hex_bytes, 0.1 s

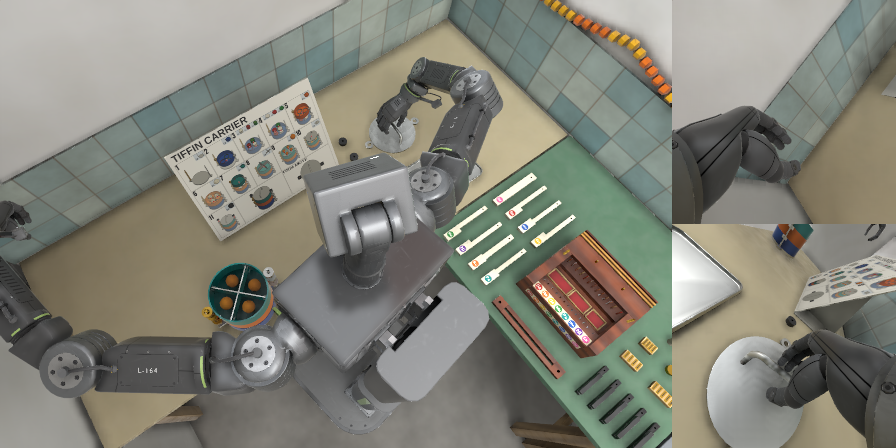R 175 1193 804, 0 100 0, -86 0 -51, 32, tips 13 17 104, 18 62 105, 3 61 105, -11 62 102, -23 64 92. L -660 894 351, 0 100 0, 34 0 -94, 24, tips 13 -21 104, 17 -57 105, 4 -58 105, -10 -58 102, -23 -60 92. Base. Camera 2026, 0 93 37, 100 0 0

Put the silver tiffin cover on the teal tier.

800800800800800800BB0800800800800800800800800800800800800800800800800800800800800800B2B800800800800800800800800800800800800800800800800800800
